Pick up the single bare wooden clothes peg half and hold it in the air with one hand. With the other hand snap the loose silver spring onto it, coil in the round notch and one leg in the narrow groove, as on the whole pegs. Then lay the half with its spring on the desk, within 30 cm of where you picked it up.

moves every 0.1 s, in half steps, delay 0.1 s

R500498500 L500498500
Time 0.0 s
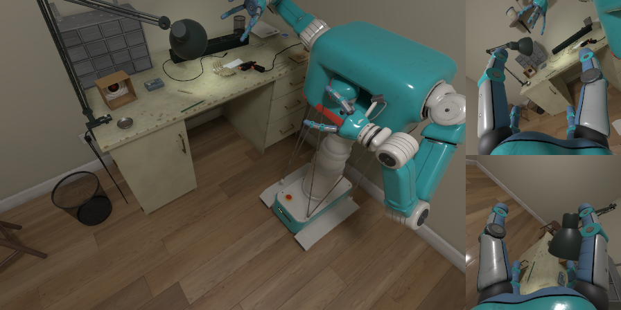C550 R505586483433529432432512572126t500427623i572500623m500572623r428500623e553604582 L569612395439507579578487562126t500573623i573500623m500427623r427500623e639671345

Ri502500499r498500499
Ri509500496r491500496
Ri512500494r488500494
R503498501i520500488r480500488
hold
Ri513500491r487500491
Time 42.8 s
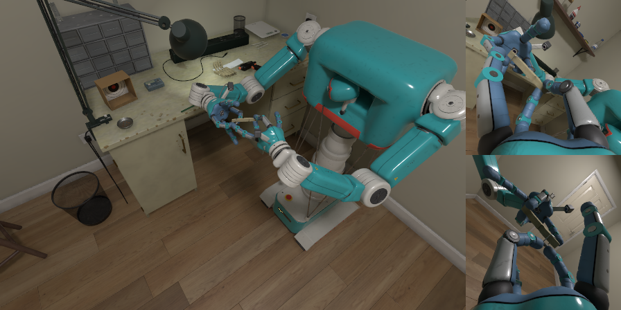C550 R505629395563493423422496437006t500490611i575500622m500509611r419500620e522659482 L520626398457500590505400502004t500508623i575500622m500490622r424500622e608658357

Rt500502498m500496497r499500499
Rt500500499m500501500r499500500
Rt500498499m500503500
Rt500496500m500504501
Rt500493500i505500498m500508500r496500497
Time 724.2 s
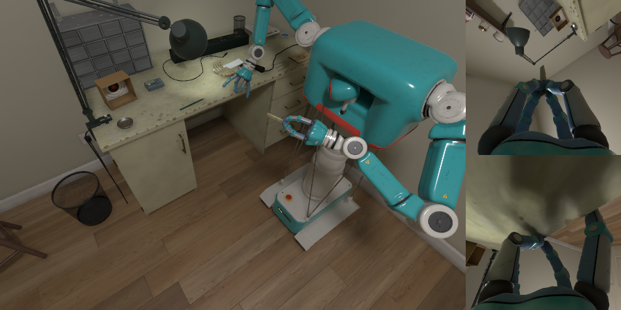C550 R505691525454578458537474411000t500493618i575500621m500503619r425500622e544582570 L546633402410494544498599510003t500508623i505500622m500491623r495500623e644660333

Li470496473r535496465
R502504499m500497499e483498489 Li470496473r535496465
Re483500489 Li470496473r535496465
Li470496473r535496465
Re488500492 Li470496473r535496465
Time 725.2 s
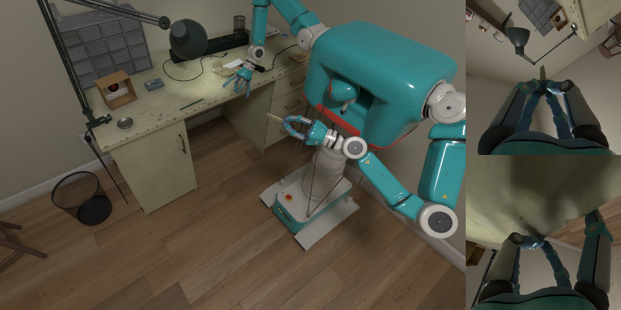C550 R505691525454578458537474411000t500493618i575500621m500503620r425500622e537579564 L546633402410494544498599510003t500508623i505500622m500491623r495500623e644660333

R513478484 Li470496474r535496465
R512470485504494494500 Li470496474r535496465
R509476495511488483500 Li470496473r535496465
R507486502516484475500t500501500 Li470496473r535496465
R508492504518482474500i500500501 Li470496473r535496465
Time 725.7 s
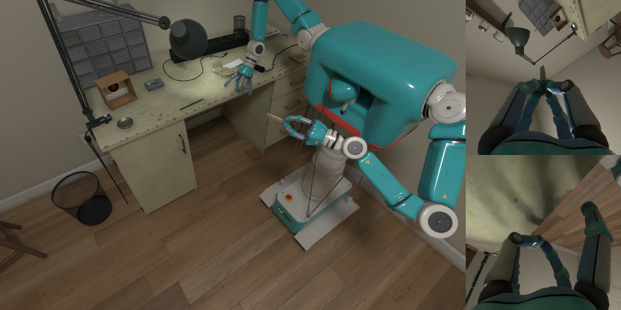C550 R508687522464584460540475412000t500491619i575500621m500503619r425500622e538573560 L546633402410494544498599510003t500508623i505500622m500491623r495500623e644660333

R507496506517484477500m500497499 Li470496474r535496465
R502498506513488483500 Li470496474r535496465
R504500505511490483500t500501500i499500500e517522530 Li470496473r535496465
R506498504511488483500m500496498 Li470496473r535496465
R505498502514484480500t500502500 Li470496473r535496465
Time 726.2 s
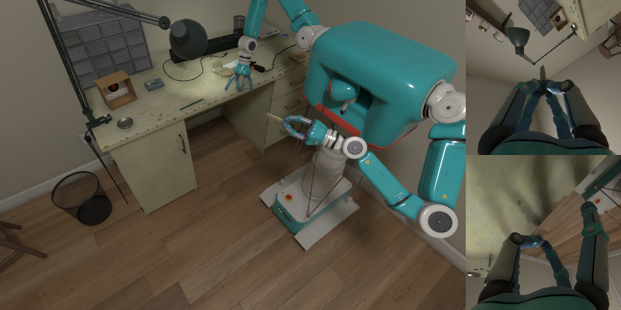C550 R510687524488594470547479415000t500491620i575500622m500502620r425500622e543573565 L546633402410494544498599510003t500508623i505500622m500491623r495500623e644660333

R507498502516484475500 Li470496474r535496465
R506498504518484474500 Li470496474r535496465
R506498504518482474500 Li470496473r535496465
R508500504518482474500 Li470496473r535496465
R508500504518482474500 Li470496473r535496465
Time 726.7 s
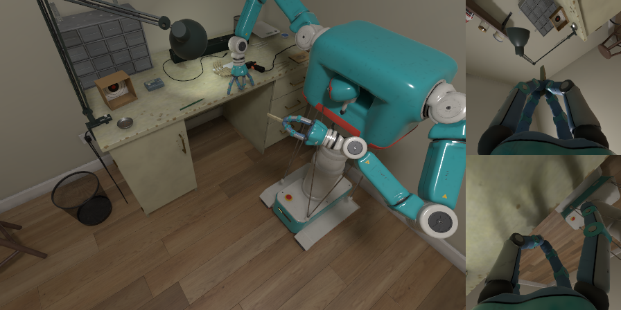C550 R512687525515598485556479420000t500492620i575500622m500502620r425500622e539580566 L546633402410494544498599510003t500508623i505500622m500491623r495500623e644660333

R508500505518484474500 Li470496474r535496465
R508498505518484474500 Li470496474r535496465
R506500504518482474500 Li470496474r535496465
R506500504516482475500 Li470496473r535496465
R508500504516482475500 Li470496473r535496465
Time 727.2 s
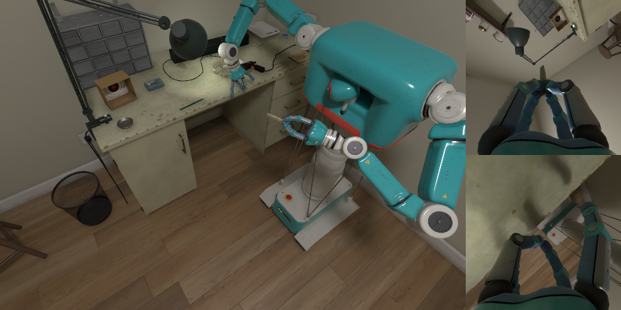C550 R514687526540592506564477426000t500492620i575500622m500502620r425500622e531593566 L546633402410494544498599510003t500508623i505500622m500491623r495500623e644660333

R508500504519484476500 Li470496473r535496465
R508500504519484476500 Li470496474r535496465
R508500504518482474500 Li470496474r535496465
R510500503518482474500e469548475 Li470496474r535496465
R510500503518482474500t500502499 Li470496473r535496465
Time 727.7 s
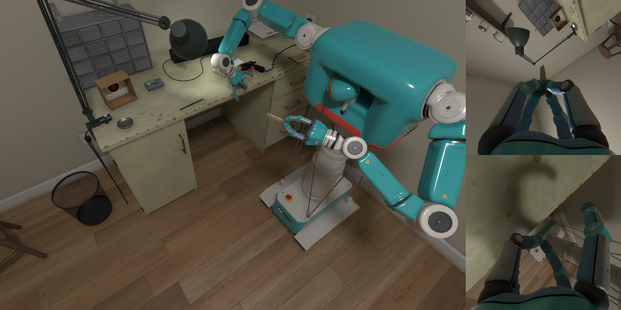C550 R516687527556579526569473432000t500492620i575500622m500502620r425500622e525605563 L546633402410494544498599510003t500508623i505500622m500491623r495500623e644660333

R508500504518482474500 Li470496473r535496465
R508502504515486477500 Li470496473r535496465
R505506502 Li470496474r535496465
R503508501 Li470496474r535496465
Li470496474r535496465
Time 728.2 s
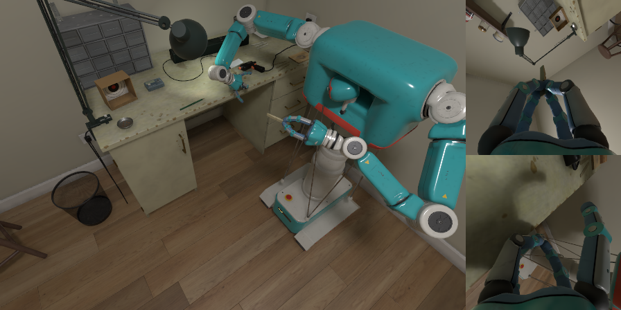C550 R518688528565564541571469437000t500492620i575500622m500502620r425500622e519615557 L546633402410494544498599510003t500508623i505500622m500491623r495500623e644660333

Li470496473r535496465
Li470496473r535496465
Li470496474r535496465
Li470496474r535496465
R500504500 Li470496474r535496465
R502510499 Li470496473r535496465
R502512499 Li470496473r535496465
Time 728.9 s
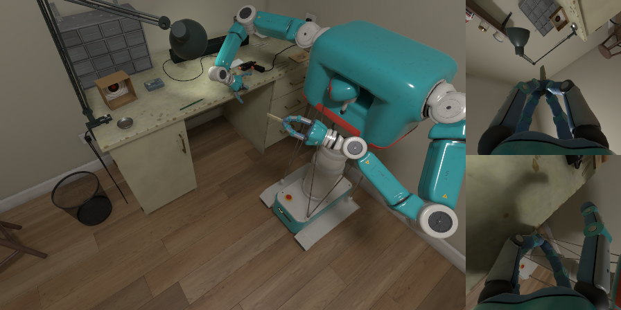C550 R518690528565564541571469437000t500492620i575500622m500502620r425500622e519616557 L546633402410494544498599510003t500508623i505500622m500491623r495500623e644660333

R500510500 Li470496474r535496465
Li470496474r535496465
Li470496474r535496465
Li470496473r535496465
Li470496473r535496465
Li470496474r535496465
Li470496474r535496465
Li470496474r535496465
Li470496473r535496465
R501498502 Li470496473r535496465
R500498504 Li470496474r535496465
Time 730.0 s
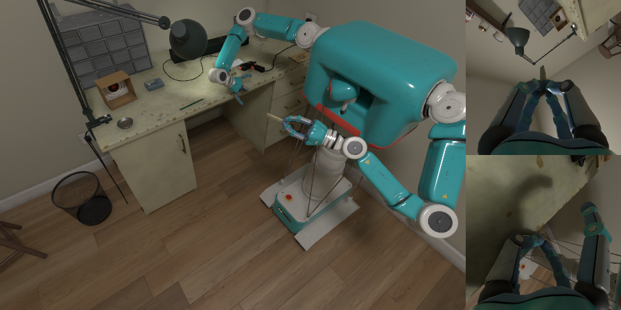C550 R518692528565564541571469437000t500492620i575500622m500502620r425500622e519617556 L546633402410494544498599510003t500508623i505500622m500491623r495500623e644660333

R496498508 Li470496474r535496465
R495498508 Li470496474r535496465
R496498508 Li470496473r535496465
R496498508 Li470496473r535496465
R496498508 Li470496474r535496465
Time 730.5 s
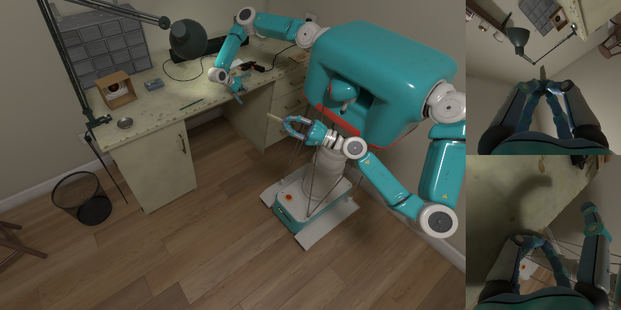C550 R517692529565564541571469437000t500494619i575500622m500503620r425500622e519617556 L546633402410494544498599510003t500508623i505500622m500491623r495500623e644660333

R495498508t500499500 Li470496474r535496465
R495498510 Li470496474r535496465
R495500508m500495497 Li470496473r535496465
R496502508 Li470496473r535496465
R496500506 Li470496474r535496465
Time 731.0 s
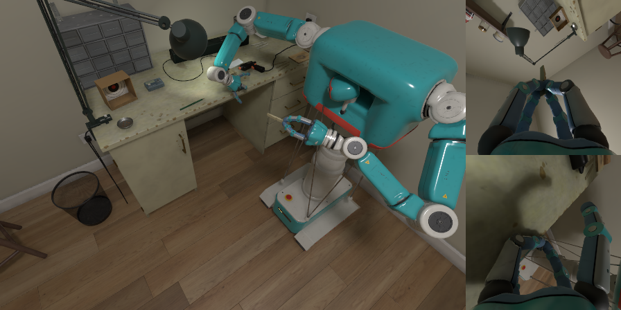C550 R516691531565564541571469437000t500494618i575500622m500504621r425500622e519617557 L546633402410494544498599510003t500508623i505500622m500491623r495500623e644660333

R496500506t500498501 Li470496474r535496465
R498502505m500496497 Li470496474r535496465
R500502504 Li470496473r535496465
R498500507t500498501 Li470496473r535496465
R498500507m500496498 Li470496474r535496465
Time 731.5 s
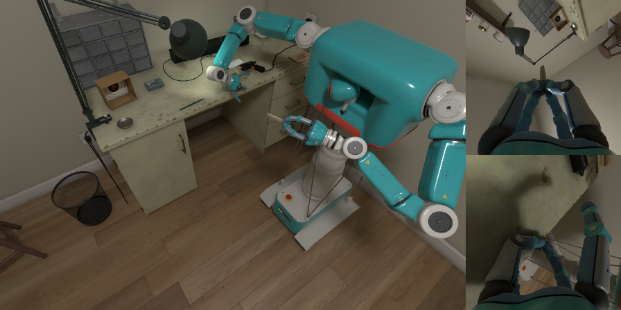C550 R515691532565564541571469437000t500494618i575500622m500504620r425500622e519616557 L546633402410494544498599510003t500508623i505500622m500491623r495500623e644660333

R498500505 Li470496474r535496465
Rt500498501 Li470496474r535496465
Li470496474r535496465
R501502502 Li470496473r535496465
Rm500497498 Li470496473r535496465
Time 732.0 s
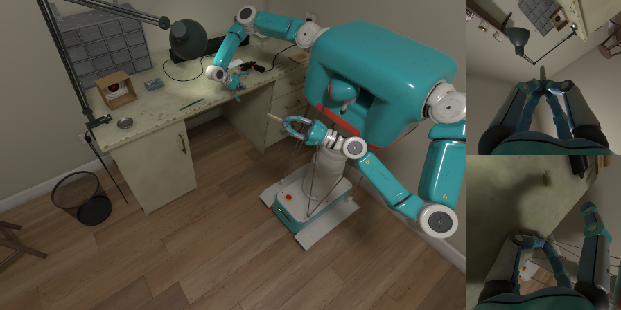C550 R515691533565564541571469437000t500493618i575500622m500503620r425500622e519616557 L546633402410494544498599510003t500508623i505500622m500491623r495500623e644660333

Li470496474r535496465
R501500502 Li470496474r535496465
Li470496474r535496465
Li470496474r535496465
Li470496474r535496465
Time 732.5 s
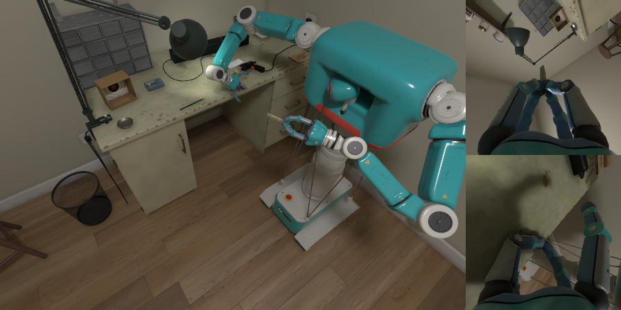C550 R515691533565564541571469437000t500493618i575500622m500503620r425500622e519616557 L546633402410494544498599510003t500508623i505500622m500491623r495500623e644660333

Li470496473r535496465
Li470496473r535496465
Li470496474r535496465
Li470495474r535496465
Rt500498501 Li470495474r535496465
Li470495473r535496465
Li470495473r535496465
Li470495474r535496465
Li470495474r535496465
Li470495474r535496465
Li470495473r535496465
Li470495473r535496465
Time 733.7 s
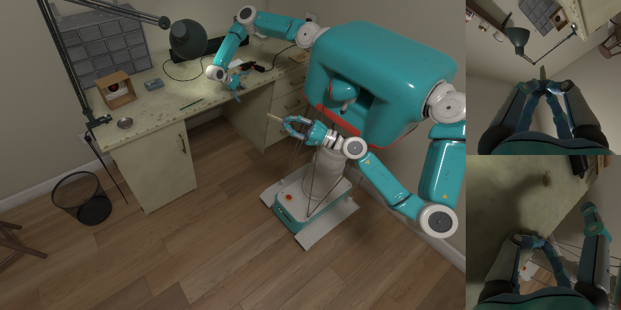C550 R515691533565564541571469437000t500493618i575500622m500503620r425500622e519616557 L546633402410494544498599510003t500508623i505500622m500491623r495500623e644660333

Li470495474r535496465
Li470495474r535496465
Li470495474r535496465
Li470495473r535496465
Li470495473r535496465
Li470495474r535496465
Li470495474r535496465
Li470495474r535496465
Li470495473r535496465
Li470495473r535496465
Li470495474r535496465
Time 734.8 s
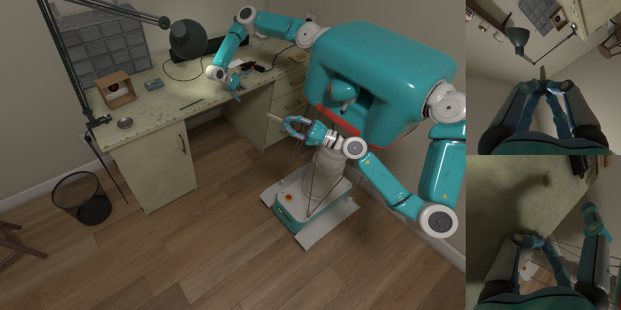C550 R515691533565564541571469437000t500493618i575500622m500503620r425500622e519616557 L546633402410494544498599510003t500508623i505500622m500491623r495500623e644660333

Li470495474r535496465
Li470495474r535496465
Li470495473r535496465
Li470495473r535496465
Li470495474r535496465
Li470495474r535496465
Li470495474r535496465
Li470495473r535496465
Li470495473r535496465
Li470495474r535496465
Li470495474r535496465
Li470495474r535496465
Li470495473r535496465
Li470495473r535496465
Li470495474r535496465
Li470495474r535496465
Li470495474r535496465
Li470495473r535496465
Li470495473r535496465
Li470495473r535496465
Li470495474r535496465
Li470495474r535496465
Li470495474r535496465
Li470495473r535496465
Li470495473r535496465
R502498499 Li470495474r535496465
R503490497 Li470495474r535496465
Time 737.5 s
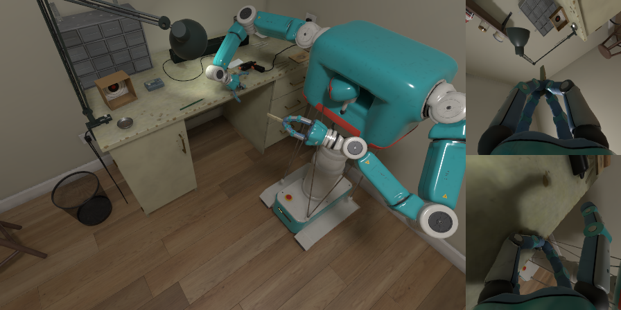C550 R515691533565564541571469437000t500493618i575500622m500503620r425500622e519616557 L546633402410494544498599510003t500508623i505500622m500491623r495500623e644660333

R506484493t500499501m500496498 Li470495474r535496465
R510480488t500501500 Li470495473r535496465
R508480486496502506500t500501500 Li470495473r535496465
R496482489489508517500 Li470495474r535496465
R489484493485514523500 Li470495474r535496465
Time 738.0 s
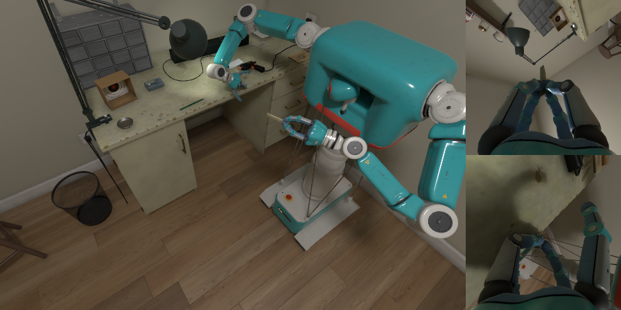C550 R516687530563567539571470437000t500491619i575500622m500502620r425500622e521611559 L546633402410494544498599510003t500508623i505500622m500491623r495500623e644660333

R487486494484516525500t500502500 Li470495474r535496465
R487488494483516528500 Li470495473r535496465
R486486492482516526500 Li470495473r535496465
R487486494482514526500m500496498 Li470495474r535496465
R487486494483514528500 Li470495474r535496465
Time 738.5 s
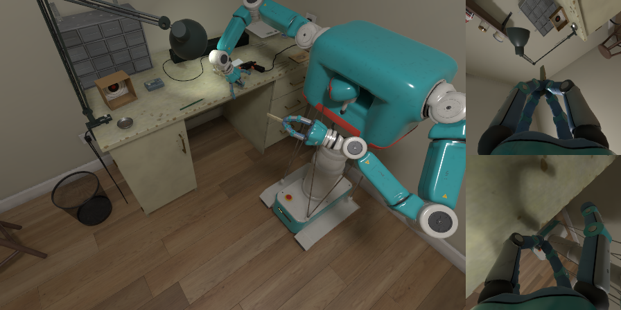C550 R511685528548586518568477431000t500492620i575500622m500503620r425500622e528598564 L546633402410494544498599510003t500508623i505500622m500491623r495500623e644660333

R487488494482516526500 Li470495474r535496465
R487488494482516526500 Li470495473r535496465
R487488494482514526500 Li470495473r535496465
R487486494482514526500 Li470495473r535496465
R489488493482516526500 Li470495474r535496465
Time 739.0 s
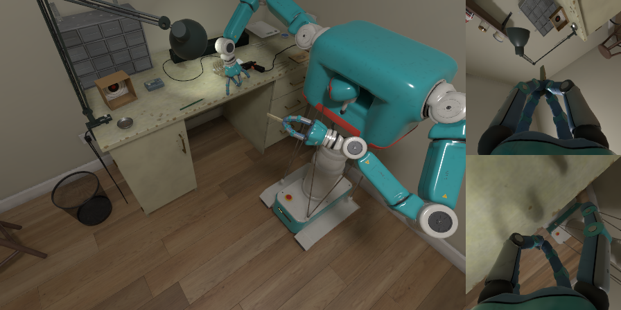C550 R507682526526597498563481425000t500492620i575500622m500502620r425500622e536584566 L546633402410494544498599510003t500508623i505500622m500491623r495500623e644660333

R489490493483516528500 Li470495474r535496465
R489488493483516528500 Li470495474r535496465
R486488492482516526500 Li470495473r535496465
R486488492484514525500 Li470495473r535496465
R487488494484514525500 Li470495474r535496465
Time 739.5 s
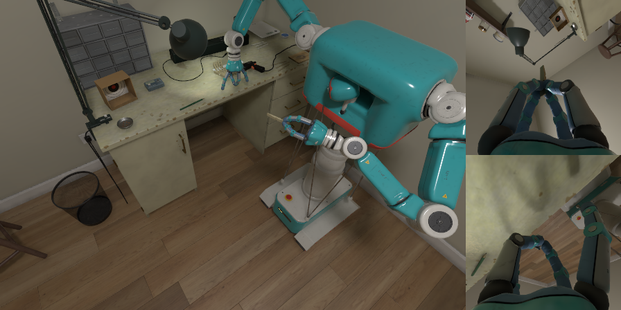C550 R503680523501598481556484419000t500492620i575500622m500502620r425500622e542575565 L546633402410494544498599510003t500508623i505500622m500491623r495500623e644660333

R492490495486512520500 Li470495474r535496465
R497494497493506511500 Li470495474r535496465
Li470495473r535496465
Li470495473r535496465
R500498500 Li470495474r535496465
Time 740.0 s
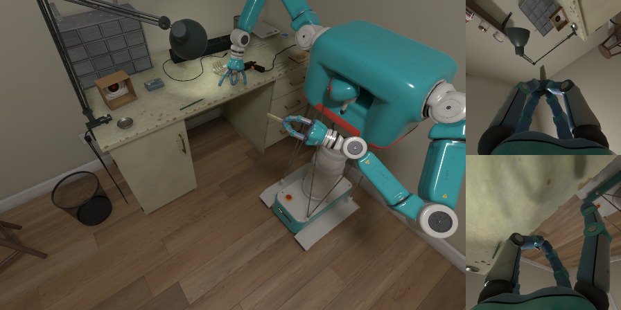C550 R501678522485595473552484416000t500492620i575500622m500502620r425500622e545571564 L546633402410494544498599510003t500508623i505500622m500491623r495500623e644660333

Rt500502499 Li470495474r535496465
Li470495474r535496465
R500498500 Li470495473r535496465
Li470495473r535496465
Li470495474r535496465
Li470495474r535496465
Li470495474r535496465
Li470495473r535496465
Li470495473r535496465
Li470495473r535496465
Li470495474r535496465
Li470495474r535496465
Li470495473r535496465
Li470495473r535496465
Li470495473r535496465
R500498500 Li470495474r535496465
R499498498498500501500 Li470495474r535496465
R498496494496500501500 Li470495473r535496465
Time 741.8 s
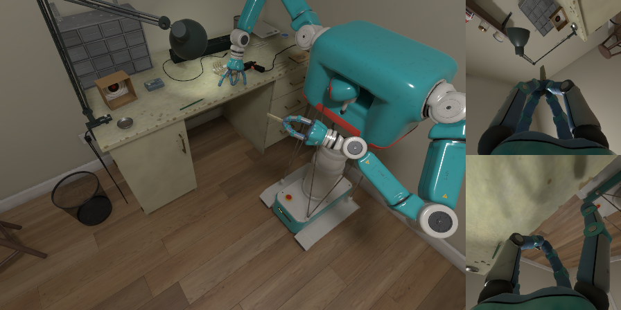C550 R500678522485595473552484416000t500492620i575500622m500502620r425500622e545571564 L546633402410494544498599510003t500508623i505500622m500491623r495500623e644660333

R496494489494498502500 Li470495473r535496465
R491494482491498503500 Li470495473r535496465
R487492477488498507500 Li470495473r535496465
R484490474486498509500e494502496 Li470495473r535496465
R479488472485498512500e491500493 Li470495473r535496465
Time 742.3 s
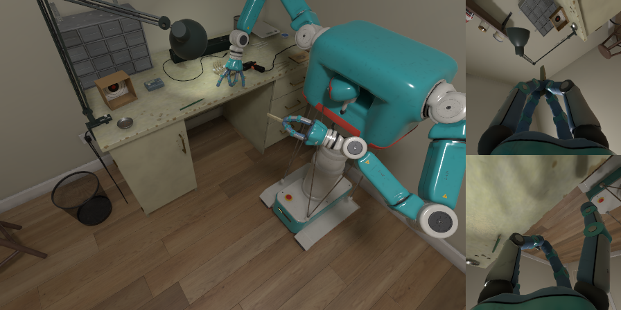C550 R498677517482592465554480418000t500492620i575500622m500502620r425500622e544572565 L546633402410494544498599510003t500508623i505500622m500491623r495500623e644660333

R472484470484498514500e490504497 Li470495473r535496465
R467482468483500517500e491506499 Li470495473r535496465
R462482471486502520500e490508497 Li470495473r535496465
R455480476487504522500e490508497 Li470495473r535496465
R451478482490508525500 Li470495473r535496465
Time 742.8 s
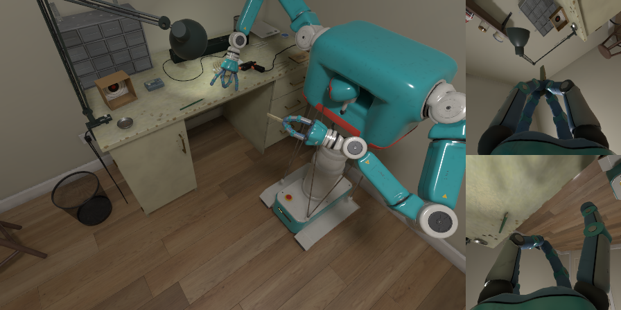C550 R490673509470584454557477421000t500492620i575500622m500502620r425500622e542573564 L546633402410494544498599510003t500508623i505500622m500491623r495500623e644660333

R448480492494510525500 Li470495473r535496465
R446482499497512527500e491512503 Li470495473r535496465
R444486510503516526500e488514502 Li470495473r535496465
R448490521511520524500e489512498 Li470495473r535496465
R454498532516522520500e489512498 Li470495473r535496465
